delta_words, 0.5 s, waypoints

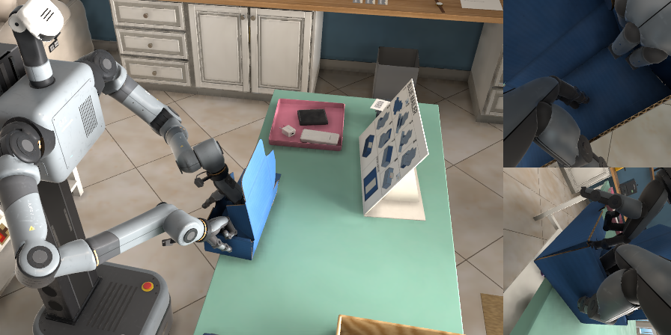R -87 1162 1045, 49 87 -8, 26 -6 96, 5, tips 16 40 122, 25 61 123, 6 61 124, -13 41 57. L -110 1164 1191, -33 94 8, -92 -34 18, 96, tips 17 10 123, 29 -103 124, 6 -109 126, -13 -40 66. Base. Camera 1985, -1 64 77, 100 2 0

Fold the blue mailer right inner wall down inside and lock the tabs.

R right 2 down 22 tipleft 2 close 5t505527487i499489496m500485494r500502500 L right 35 up 102 away 14 tipnear 12 cw 3 tipright 19 close 1t500501500i500498500m500503499r500500500 B500500500
